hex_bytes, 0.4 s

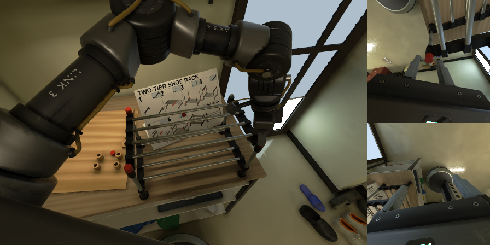R 482 312 155, 0 100 0, 34 0 -94, 110. L 245 420 304, 26 96 -9, 31 0 95, 40. Head 13 49. Camera 706, 0 76 65, 100 0 0

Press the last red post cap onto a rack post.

800800800800800800000C2F7446A9800800800A1C800800
